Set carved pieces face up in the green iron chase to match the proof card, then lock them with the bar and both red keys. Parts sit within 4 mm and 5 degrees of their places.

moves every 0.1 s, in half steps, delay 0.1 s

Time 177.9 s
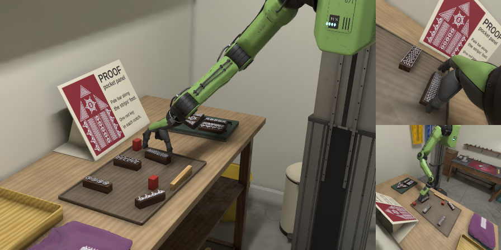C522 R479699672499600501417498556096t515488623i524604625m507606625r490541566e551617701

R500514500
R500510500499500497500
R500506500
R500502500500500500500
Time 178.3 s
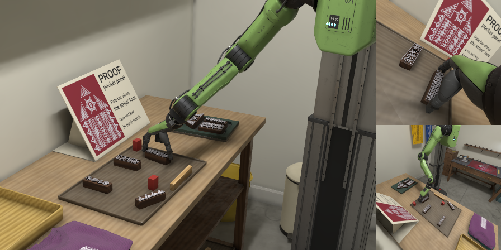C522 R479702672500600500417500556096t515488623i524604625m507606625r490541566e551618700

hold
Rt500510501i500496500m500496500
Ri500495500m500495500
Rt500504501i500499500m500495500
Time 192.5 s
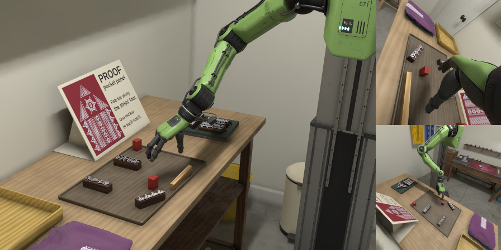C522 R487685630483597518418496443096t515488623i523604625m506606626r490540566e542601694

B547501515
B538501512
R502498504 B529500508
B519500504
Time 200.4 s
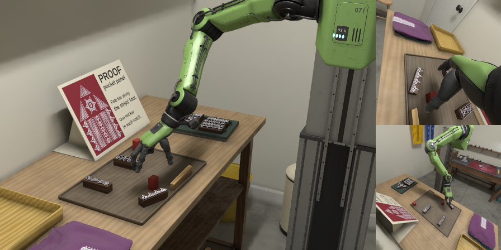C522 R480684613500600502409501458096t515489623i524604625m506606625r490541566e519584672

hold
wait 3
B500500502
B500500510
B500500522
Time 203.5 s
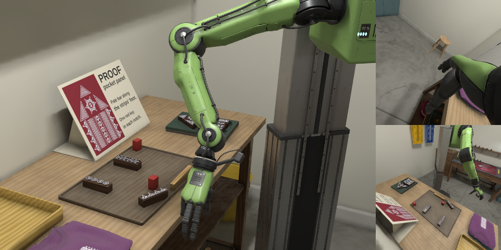C522 R513684536499600502461502408096t515488623i524606624m506606625r490541566e502583605

B473500500
B489500498
B499500490
B501500475
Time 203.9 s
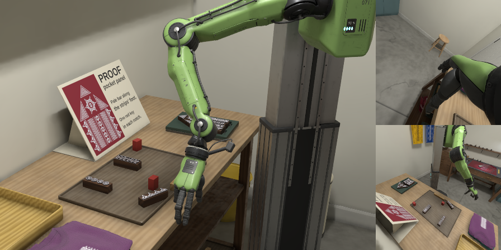C522 R509684548500600501460501408096t515488623i524606624m506606625r490541566e499583618

R499500502 B501500457
B500500443
R496498507500502500500 B500500434
B500500429
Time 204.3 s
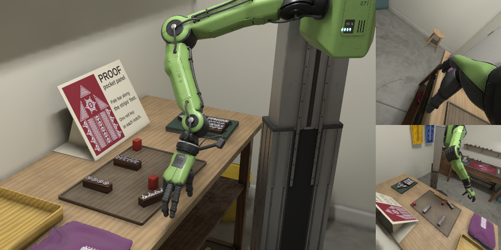C522 R499684559500600502451502413096t515488623i524606624m506606625r490541566e496582630

R501500498 B500500427
B500500429
B500500435
B500500446
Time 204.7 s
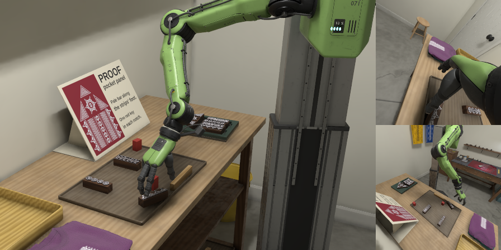C522 R484684585500600502433502426096t515488623i524606624m506606625r490541566e496582654

R501500498 B500500459
B500500475
hold
R502498497500498500500
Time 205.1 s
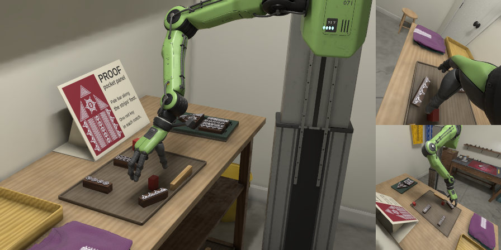C522 R477684602500600502424502435096t515488623i524606624m506606625r490541566e498583669

hold
hold
R500500500
hold
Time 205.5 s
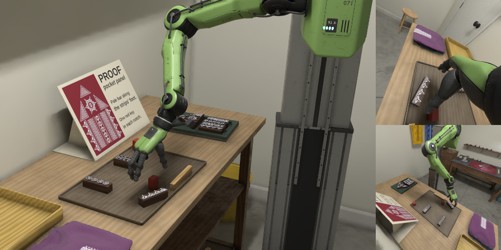C522 R477684602500600502425502434096t515488623i524606624m506606625r490541566e498582669

hold
R504508498
R508520495497500501500
R512534496
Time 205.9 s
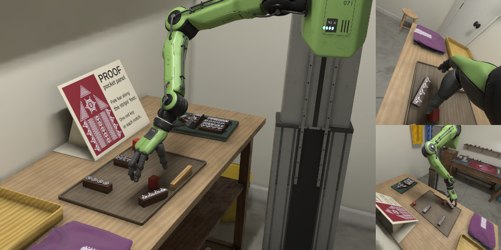C522 R478685601500600502425501434096t515488623i524606624m506606625r490541566e499584669

R513542494497500501500
R511544493
R507540493
R503534495
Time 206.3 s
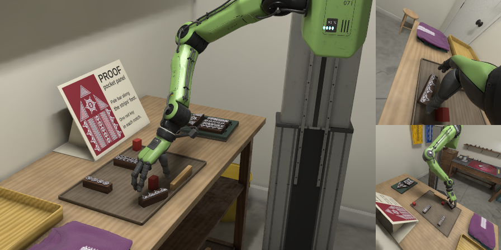C522 R480694600500600500425500434096t515488623i524606624m506606625r490541566e507596672

R501526498
R500516500
hold
hold
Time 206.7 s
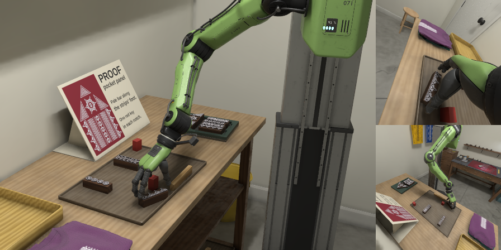C522 R480699600500600500425500434096t515488623i524606624m506606625r490541566e512602672

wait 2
R500502500
R500508500
R501514498
R501516498
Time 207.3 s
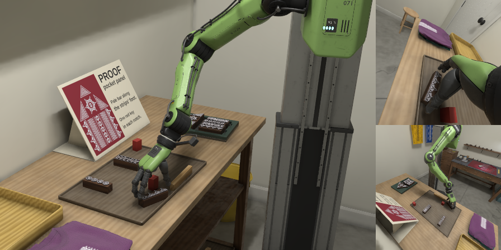C522 R480699600500600500425500434096t515488623i524606624m506606625r490541566e513603671

R498514499
R498510499
hold
Rt500506501i500493501m500496500
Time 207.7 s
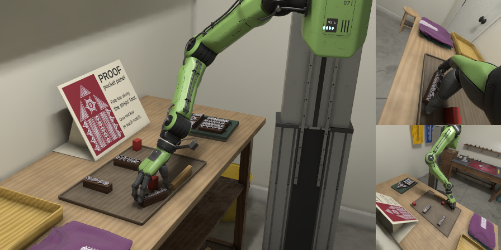C522 R480702600500600500425500434096t515488623i524606624m506606625r490541566e515606670

R500500500i500492501m500495500
Rt500507501i500495501m500495500
Rt500502502i500500501m500495500
Rt500506503i499496501m500498500
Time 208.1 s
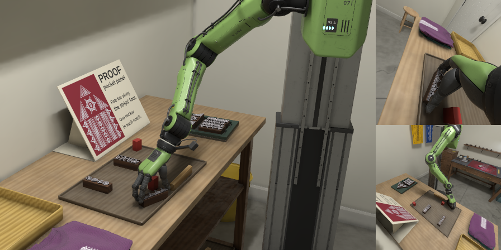C522 R480702600500600500425500434096t515489622i524601625m506602625r490541566e515606670

Rt500513504i499489501m500494500r500500498
Rt500522505i499485502m500490501r500500497
Rt501525504i499486502m500489501
Rr500500497
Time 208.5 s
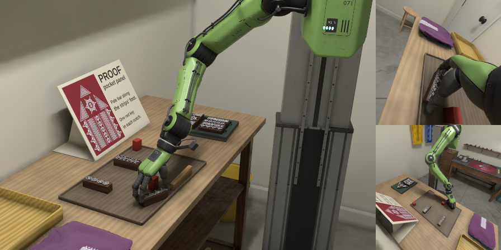C522 R480702600500600500425500434095t514490623i524600625m506601625r490541564e515606670

Ri499486502r500500497
Rm500489500
Rr500500497
R499498497
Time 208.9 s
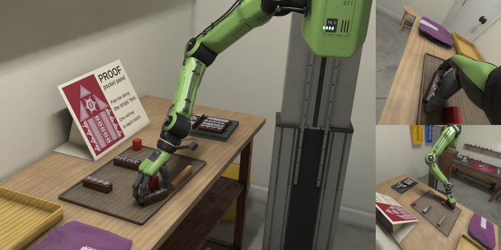C522 R480702600500600500425500434094t515492624i524600625m506601625r490541560e515606670

R499492497
R500482500r500501498
R500468500
R500454500500498500500
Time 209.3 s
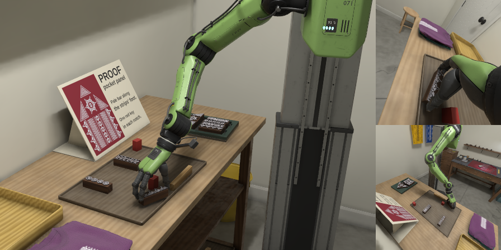C522 R480700600500600500425500434094t515492624i524600625m506600625r490541558e514605671

R499432494502490504500t500523503r500501499
R498420492507486507500
R490442501507506504500
R478474519502534501500
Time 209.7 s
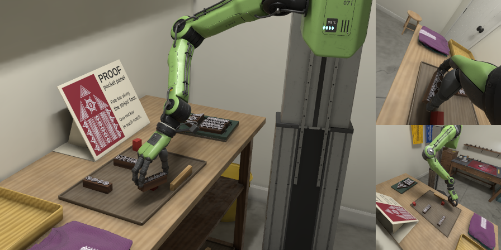C522 R479686599497600503429500430094t515492624i524600625m506600625r490542556e503591671

R470492533497554501500
R468494539493558503500
R472496537492554505500
R476494530492546505500
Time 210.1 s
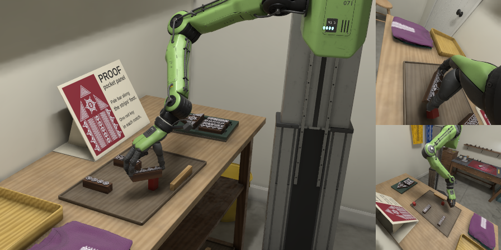C522 R473684605496600501408497460094t514492624i524600625m506600625r490543556e501587670

R482496522494534506500
R488496516495524504500
R495498508498514503500
R498498503
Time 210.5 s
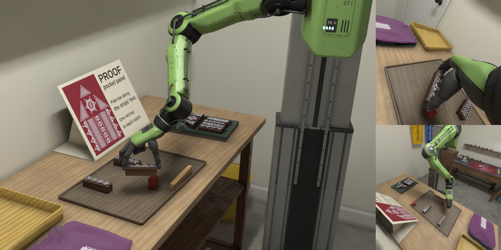C522 R470683610494600498402493483094t514492624i524600625m506600625r490543556e501588671

hold
hold
B500500497
Rt500522504m499489501r500501499 B500500488
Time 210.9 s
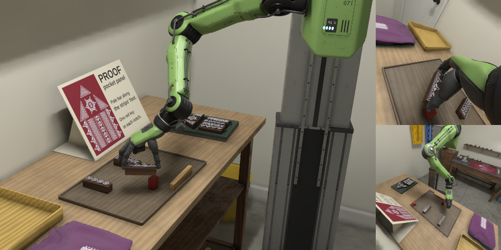C522 R469683610493600498402493484094t514492624i524600625m506600625r490543556e501588671

B500500474
B500500460
R500498504 B500500448
Rt501520502i500490501m501492500 B500500438
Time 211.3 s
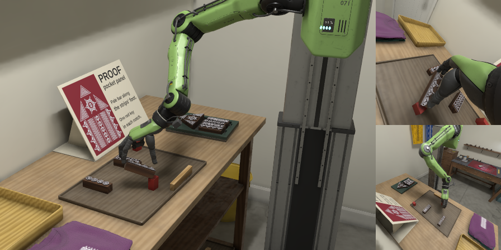C522 R467683622493600499401493492072t514505627i523591627m505593626r490543555e503588678

R501500503t501511498i500495499m501496499 B500500431
R500500500t500481496i501505498r500497511 B500500500
Rt500481497i501502499m500495500
R499496487t500488498i501497500m500495500
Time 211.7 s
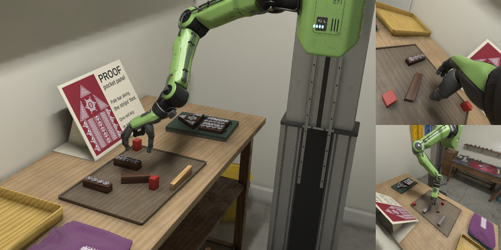C522 R465683636493600498400493500065t515508626i523588626m506587625r490541561e509587693

Rt500499499i500495500m500495500
R502498504t500503500i500496500m500495500
Rt500504500i500496500m500495500
Rt500504500i500495500m500495500
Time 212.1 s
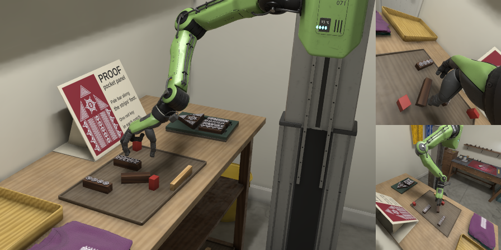C522 R466683632493600499400493499065t515502625i524583626m506580625r490540566e506587687

Rt500504500i500495500m500495500
Rt500504500i500495500m500495500
Rt500504500i500495500m500495500
Rt500504500i500494500m500495500
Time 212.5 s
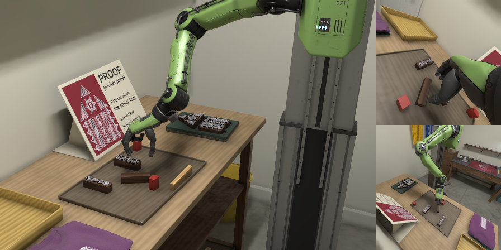C522 R466683632493600500400493499053t515507625i524577626m506574625r490540566e506587687

Rt500505500i500494500m500495500
Rt500505500i500494500m500495500
Rt500505500i500494500m500495500
Rt500505500i500494500m500495500
